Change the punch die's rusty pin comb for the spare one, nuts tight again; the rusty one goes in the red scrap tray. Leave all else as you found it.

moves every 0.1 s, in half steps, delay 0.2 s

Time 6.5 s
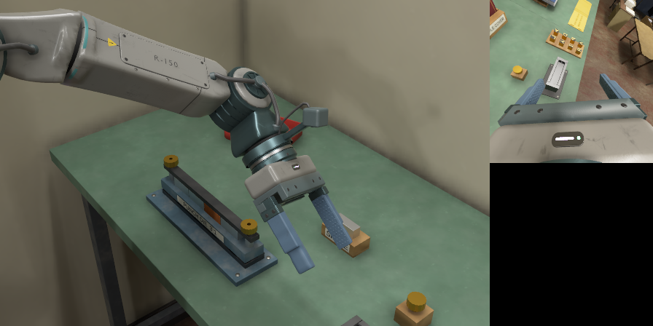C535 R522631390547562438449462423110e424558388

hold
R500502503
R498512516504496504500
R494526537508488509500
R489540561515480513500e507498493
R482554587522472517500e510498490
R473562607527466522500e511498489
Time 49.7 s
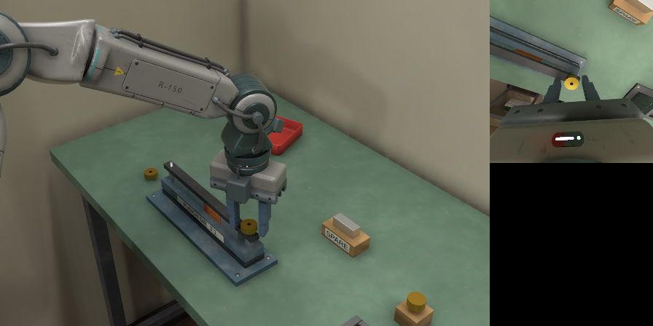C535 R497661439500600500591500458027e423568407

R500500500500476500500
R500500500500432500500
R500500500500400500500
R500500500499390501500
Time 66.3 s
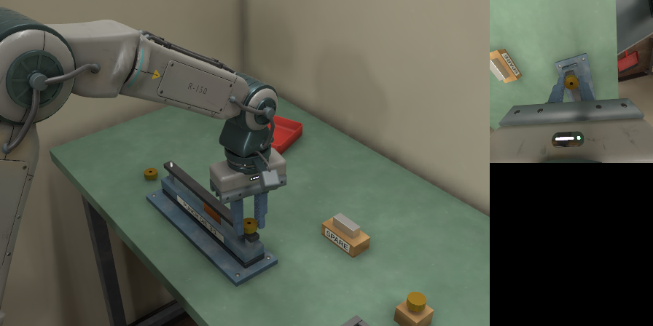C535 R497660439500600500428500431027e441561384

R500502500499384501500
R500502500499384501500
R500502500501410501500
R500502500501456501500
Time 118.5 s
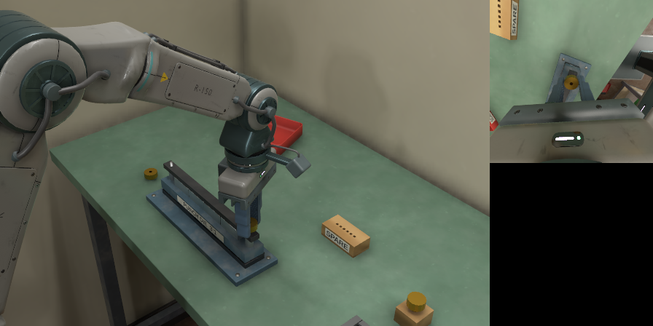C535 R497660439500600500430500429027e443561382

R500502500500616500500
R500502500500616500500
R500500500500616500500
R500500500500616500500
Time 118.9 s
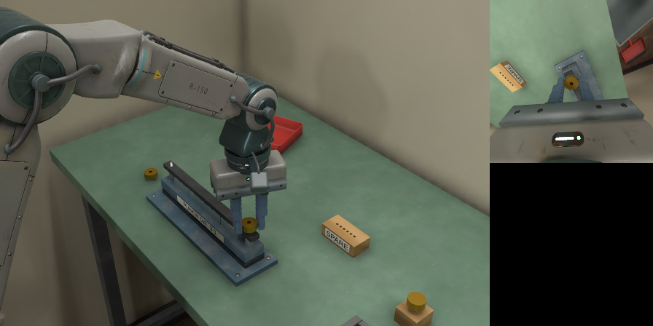C535 R497660439500600500400500505027e440561385

R500500500499616499500
R500500500499616499500
R500500500499616499500
R500500500499614499500
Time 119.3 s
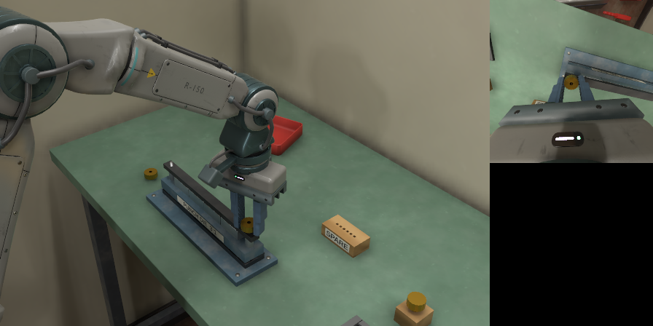C535 R497660439500600500429500571027e437561388

R500500500499614499500
R500500500499614499500
R500500500499614499500
R500500500500614500500
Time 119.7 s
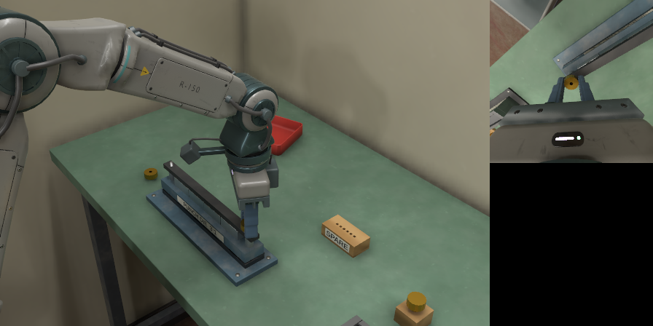C535 R497660439500600500515500599027e434562392

R500500500500614500500
R500498500500614500500
R500498500499616499500e478510527
R500498500499616499500
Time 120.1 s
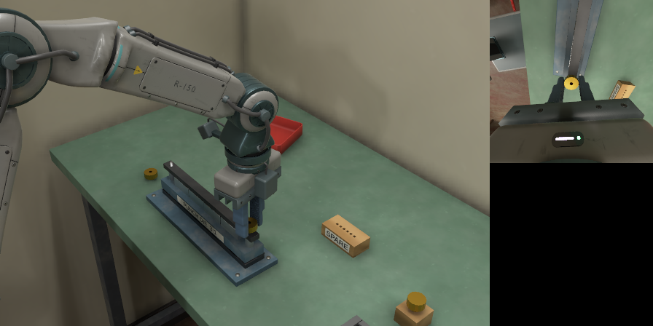C535 R497660439500600500583500555027e431563396

R500498500499614499500
R500498500500614500500
R500498500500606500500
R500498500499568499500
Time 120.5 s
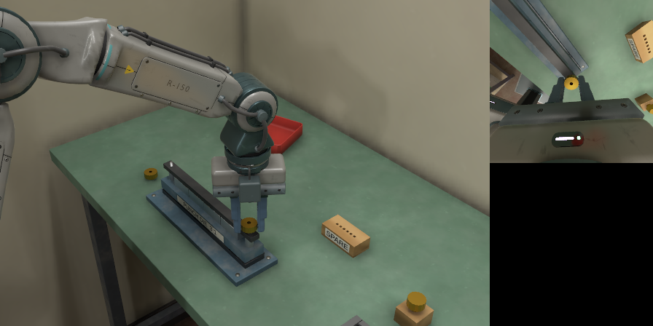C535 R497660439500600500599500485027e426565401

R500498500500526500500
hold
hold
R500498500500500500510
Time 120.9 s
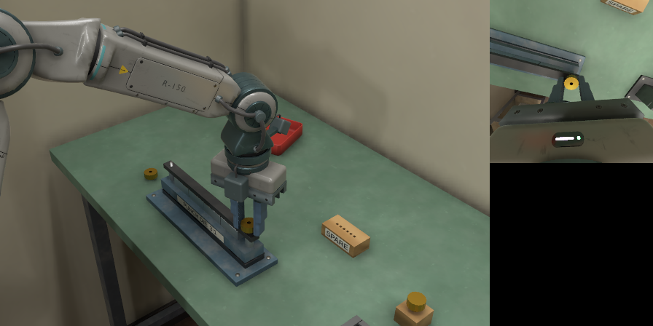C535 R497661439500600500585500447027e425566403

R500498500500500500509
hold
hold
R501500499500492500500
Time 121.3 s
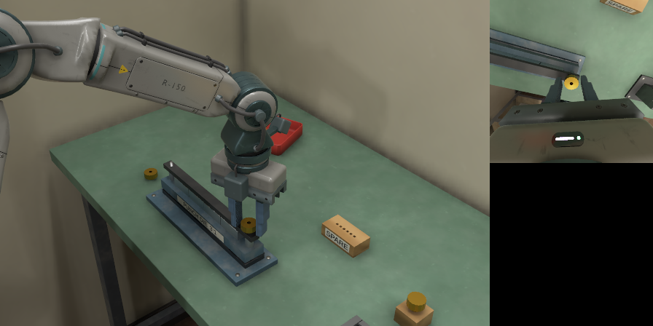C535 R497660439500600500585500447036e425566403

R500500500500454500500
R500500500500412500500
R500500500500390500500
R501500499501386501500
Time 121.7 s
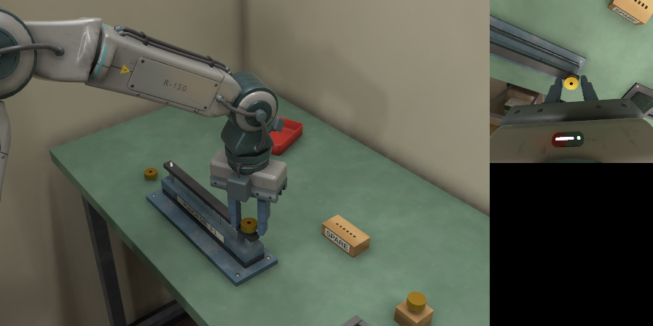C535 R497660439500600500597500477036e427565401

R500500500501386501500
R500500500501386501500
R500500500500386500500
R500500500500386500500
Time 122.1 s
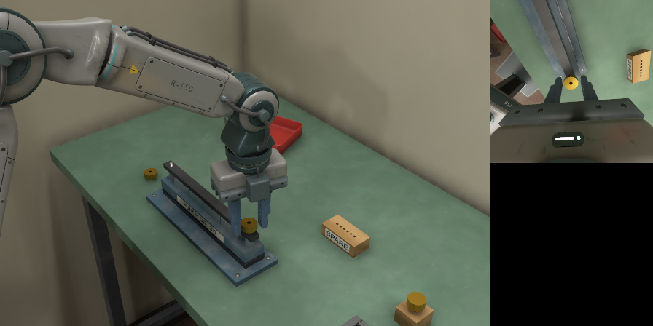C535 R497660439500600500577500564036e431563396

R500500500501384501500
R500500500501384501500
R500500500500386500500
R499500499500386500500
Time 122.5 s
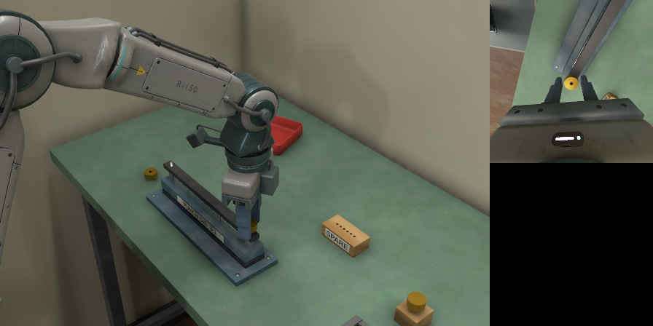C535 R497660439500600500503500600036e434562391

R500500500500386500500
R500500500501386501500
R500500500501386501500
R500500500500386500500
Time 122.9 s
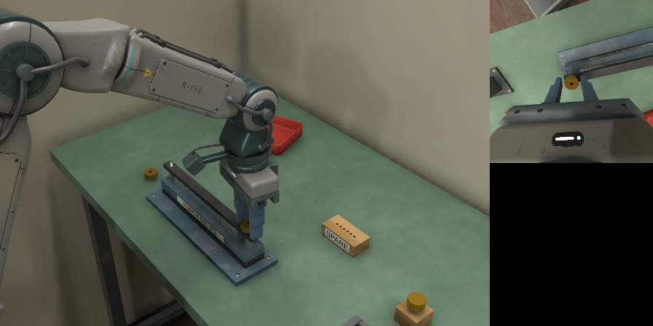C535 R497660439500600500436500577036e437561388

R500500500500386500500
R500500500500384500500
R500500500500384500500
R500500500501386501500
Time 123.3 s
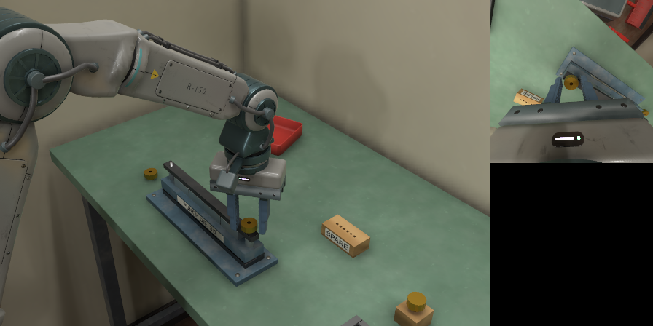C535 R497660439500600500400500493036e441561385

R500500500501386501500
R500500500500386500500
R500500500500386500500e509500492
R500500500500394500500
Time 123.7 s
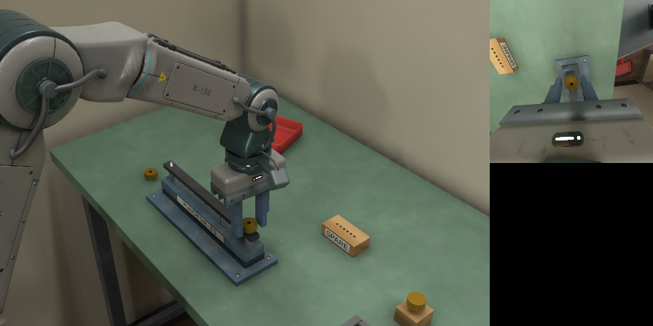C535 R497660439500600500438500422036e444561382

R500500500500432500500
R500500500500474500500
hold
hold
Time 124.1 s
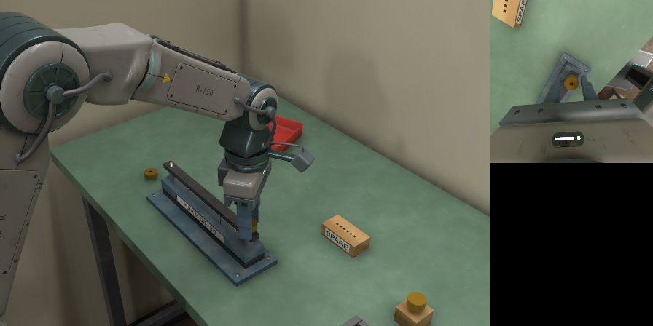C535 R497660439500600500474500403036e445561381

R501500499500500500486
hold
R500500500
hold
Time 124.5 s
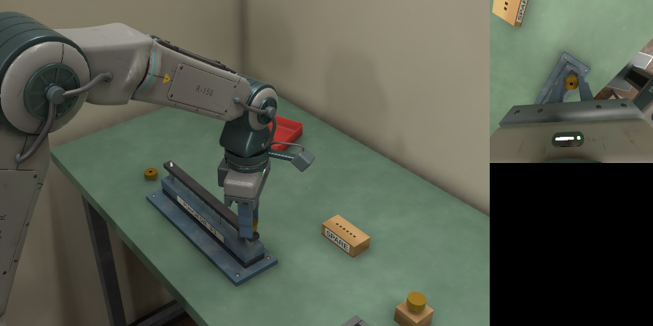C535 R497660439500600500474500403026e445561381

R500500500500508500494
R500500500500546500500
R500500500500588500500
R500500500500610500500
R500500500500614500500
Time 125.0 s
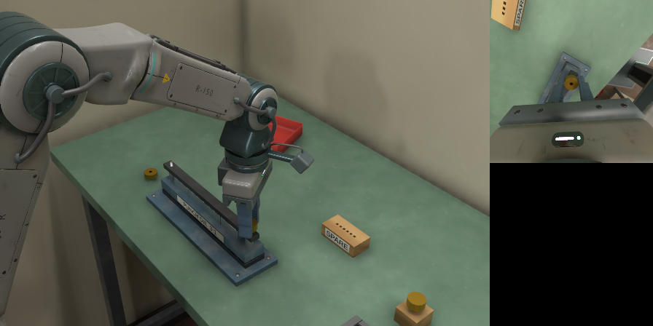C535 R497660439500600500445500416026e444561382

R500500500499616499500
R500500500499616499500
R500500500500614500500
R500500500500614500500
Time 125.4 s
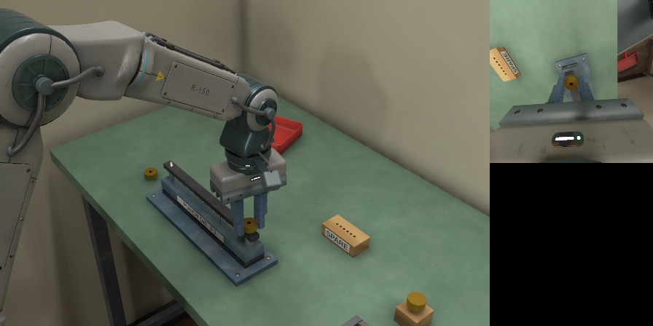C535 R497660439500600500401500485026e441561385

R500500500499614499500
R500500500499616499500
R500500500499616499500
R500500500499614499500
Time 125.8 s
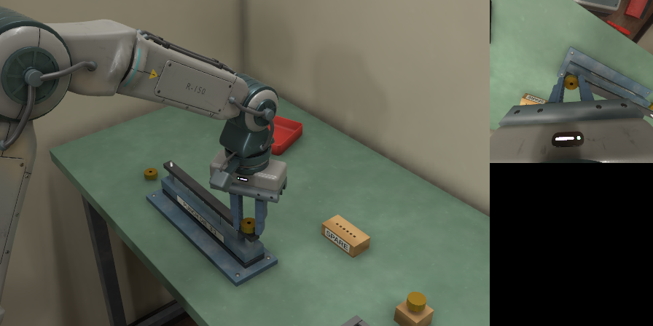C535 R497660439500600500422500563026e438561387

R501500499499614499500
R501500499497614500500
R501500499497614500500
R501500499499614499500
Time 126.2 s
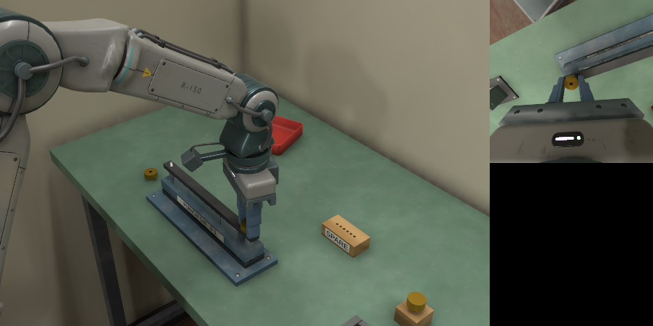C535 R497660439500600501495499600026e435562391

R500500500499616499500
R500500500499616499500
R500500500499614499500e478508527
R500498500497614500500
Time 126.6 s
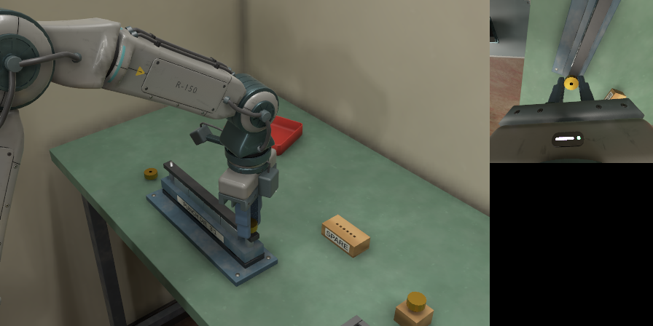C535 R497661439500600501563499578026e432563394

R501498499497614500500
R501498499500614500500
R501498499500616500500
R501498499499608499500
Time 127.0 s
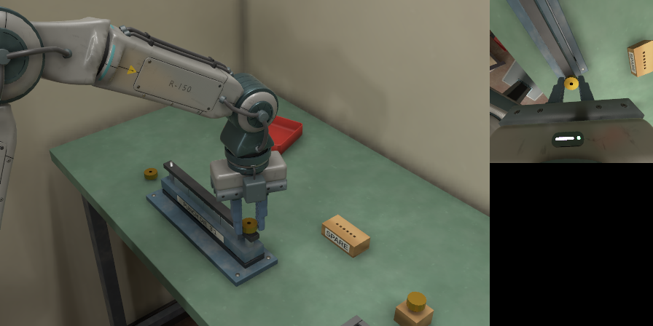C535 R497661439500600500600500506026e428564400

R501498499499568499500
R500498500500526500500
hold
hold
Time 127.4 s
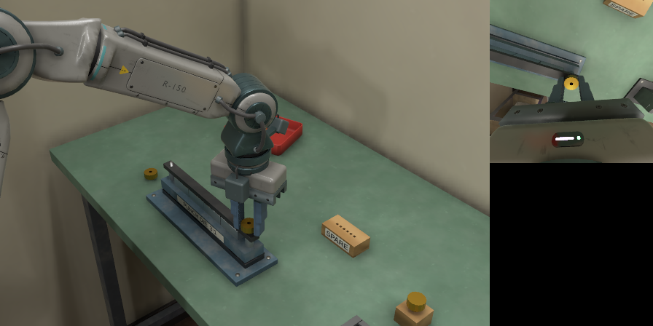C535 R497661439500600500585500447026e425566403

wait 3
R501496499
hold
hold
R501496499500500500510
hold
hold
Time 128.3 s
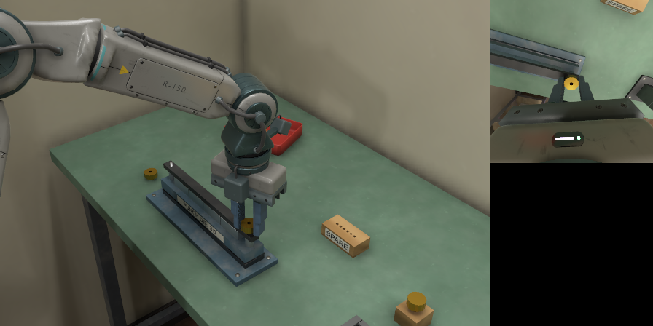C535 R497661439500600500585500447028e425566403

hold
R499502501500474500500
R499502501500430500500
R500500500500398500500
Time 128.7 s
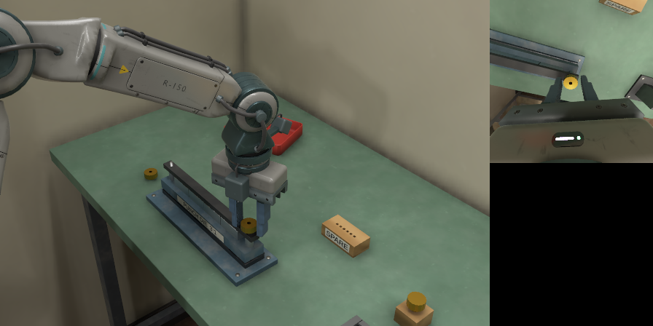C535 R497660438500600500586500448036e425566403

R501498499500388500500
R499500499500386500500
R499500499500386500500
R500500500501386501500
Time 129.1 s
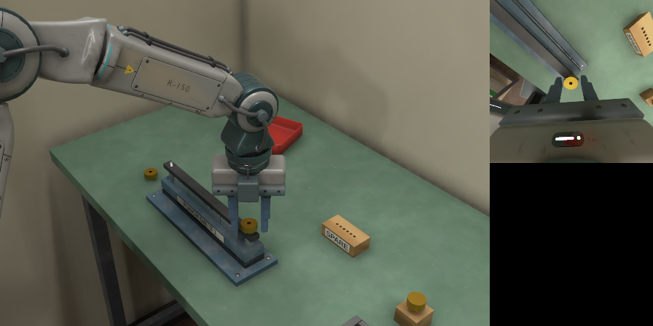C535 R497660438500600500598500518036e429563397

R500500500501386501500
R500500500500384500500
R500500500500384500500
R500500500499386501500
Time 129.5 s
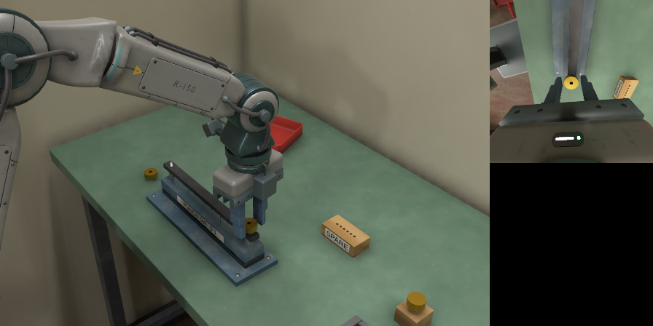C535 R497660438500600500544500590036e433562393

R500500500501386501500
R500500500501386501500
R500500500500386500500
R500500500500386500500
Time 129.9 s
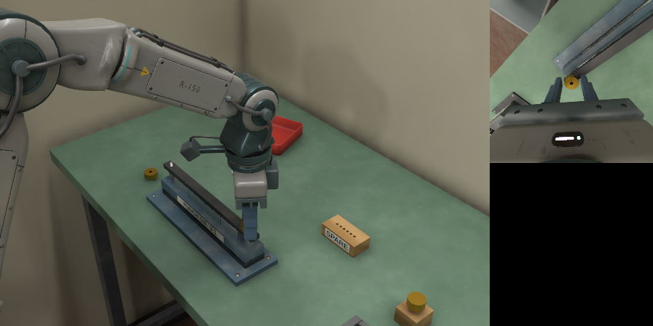C535 R497660439500600500472500596036e436561389

R500500500500386500500
R500500500501386501500
R500500500501384501500
R500500500500384500500
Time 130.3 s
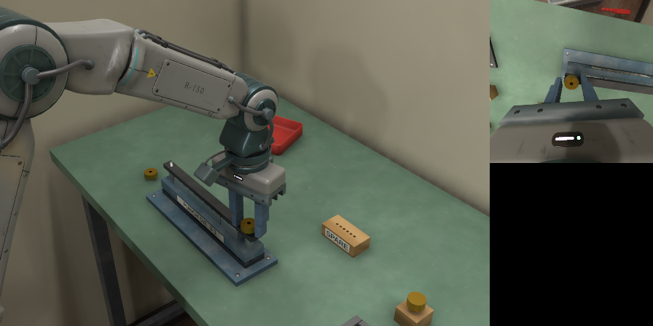C535 R497660439500600500410500544036e439561386

R500500500500386500500
R500500500500386500500
R501500499501386501500
R500500500501386501500e509500492
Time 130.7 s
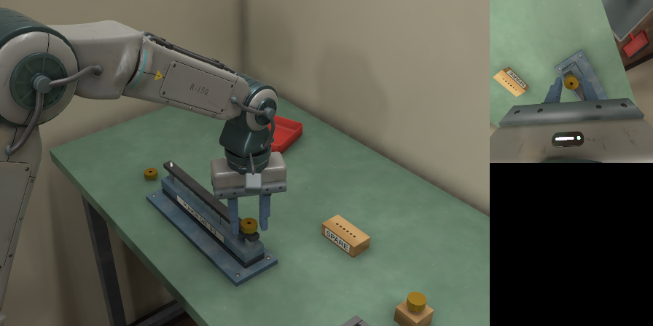C535 R497660439500600500411500453036e442561383

R500500500500386500500
R499500501500410500500
R500500500500454500500
hold
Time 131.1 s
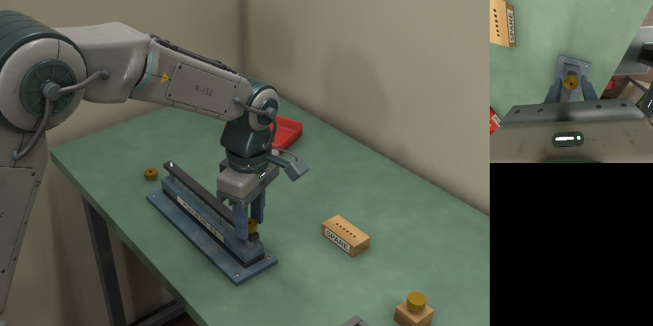C535 R497660439500600500464500407036e445561381

hold
hold
hold
hold
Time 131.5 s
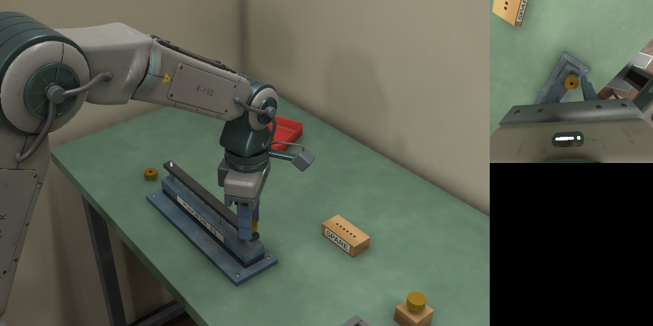C535 R497660439500600500474500403036e445561381

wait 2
R499502499500500500485
hold
R500500500
hold
R501500499500524500500
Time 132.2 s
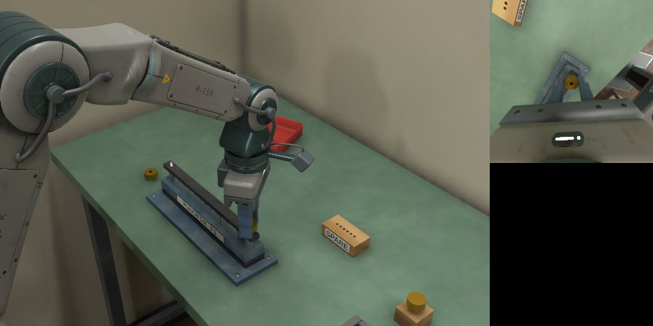C535 R497660439500600500474500403027e445561381

R501500499500570500493
R501500499500602500504
R501500499499614499500
R501500499499614499500
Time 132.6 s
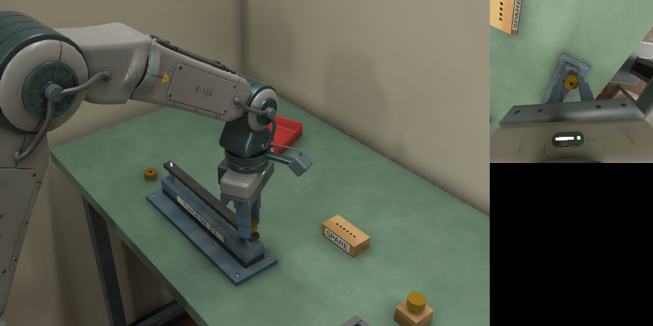C535 R497661439500600500445500417027e443561382

R501500499499614499500
R501500499499616499500
R501500499499616499500
R500500497499614499500
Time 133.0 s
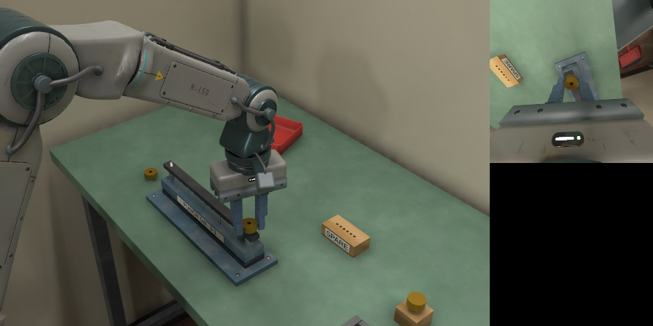C535 R497661439500600500400500495027e440561385

R500500497499614499500
R500500497499616499500
R500500497499616499500
R500500497499614499500
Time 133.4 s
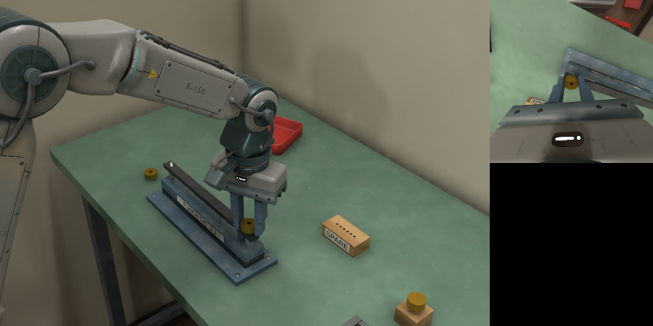C535 R497661439500600500422500563027e438561388

R499500499499614499500
R499500499497614500500
R500500497497614500500
R501500499499614499500
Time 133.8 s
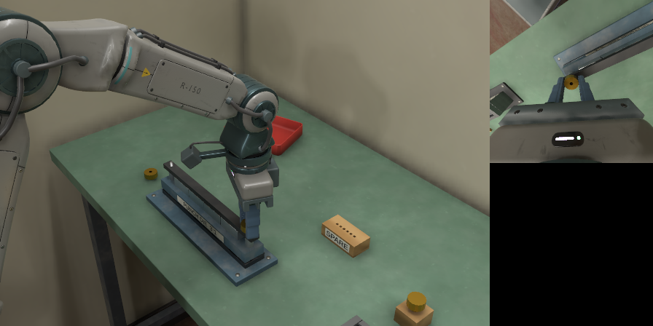C535 R497661439500600500505500600027e435562391

R501498499499616499500
R501498499500616500500
R500498500500614500500
R500498500499614499500
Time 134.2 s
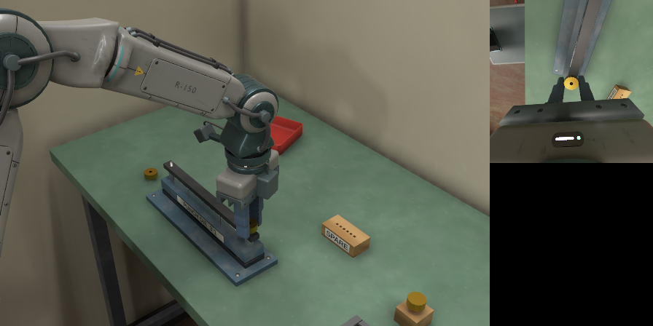C535 R497661439500600500571500571027e431563395

R500498500499614499500e478512529
R501498499500616500500
R501498499500616500500
R501498499500590500500
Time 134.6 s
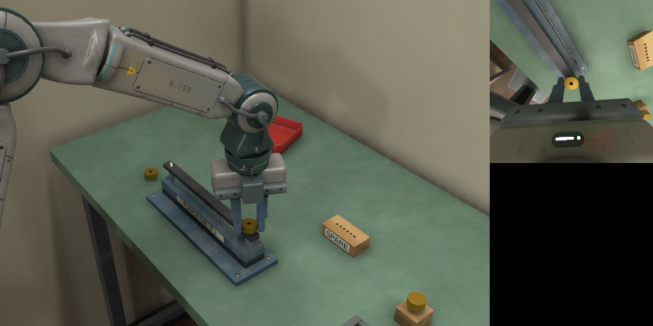C535 R497661439500600500599500485027e427565401

R501498499499544499500
hold
hold
R501498499500500500510
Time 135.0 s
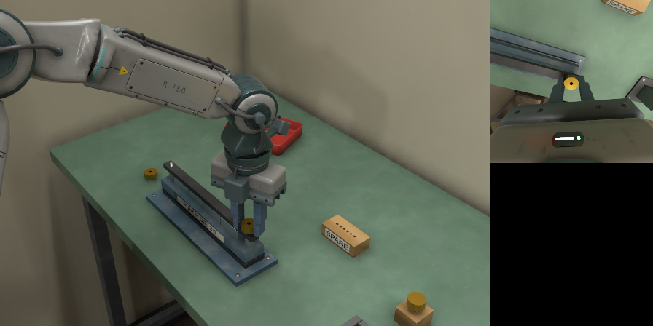C535 R497661439500600500585500447027e425566403

R501498499500500500509
hold
hold
R499500501500492500500
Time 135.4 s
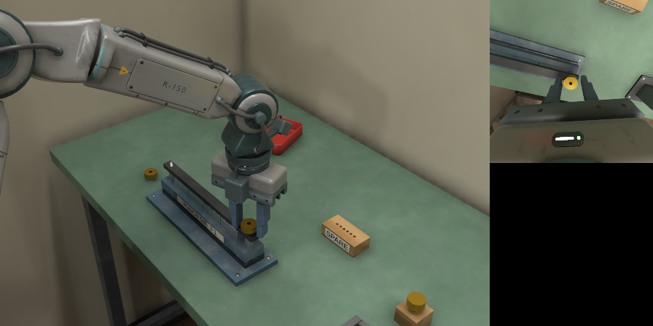C535 R497661438500600501585500447036e425566403

R500500500500454500500
R500500500500412500500
R500500500500390500500
R500500500500386500500
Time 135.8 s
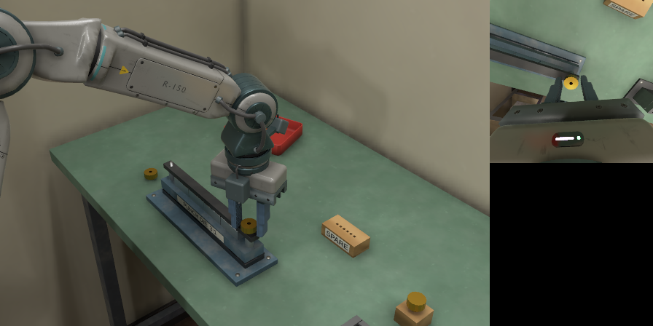C535 R497661438500600500594500467036e427565401

R500500500500386500500
R500500500501386501500
R500500500500384503500
R500500500500384500500
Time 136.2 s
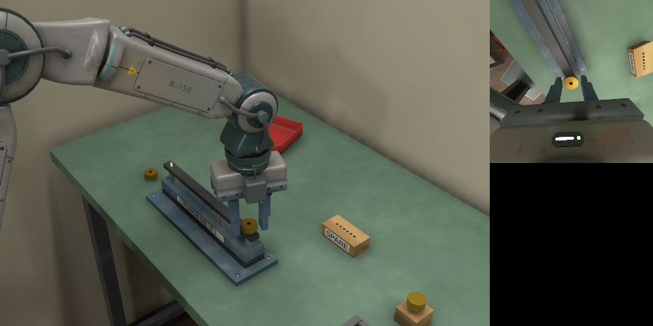C535 R497661438500600500583500556036e431563396

R500500500500386500500
R499500499501386501500
R500500500501386501500
R500500500500386500500
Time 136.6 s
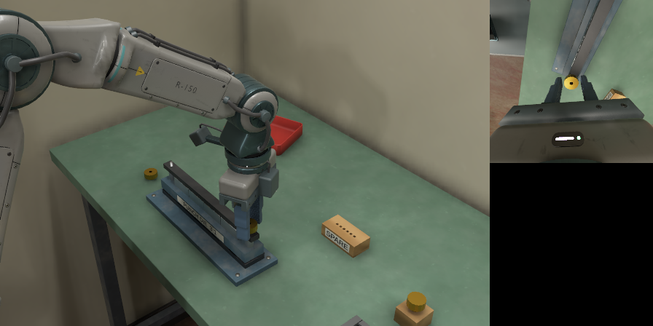C535 R497661438500600500524500597036e434562392

R500500500500386500500
R500500500500386500500
R500500500501386501500
R500500500501384501500
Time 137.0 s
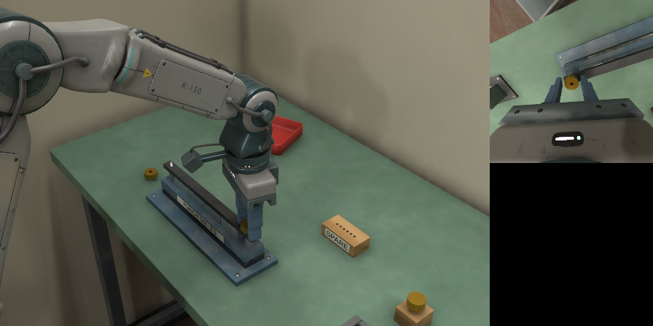C535 R497661439500600500444500583036e438561388

R500500500500384500500
R500500500500386500500
R500500500500386500500
R500500500500386500500
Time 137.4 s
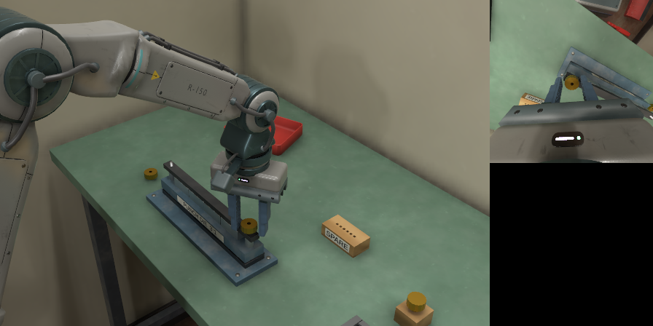C535 R497661439500600500401500514036e441561385

R499500499500386500500
R500500500501386501500
R500500500501386501500
R500500500500392500500
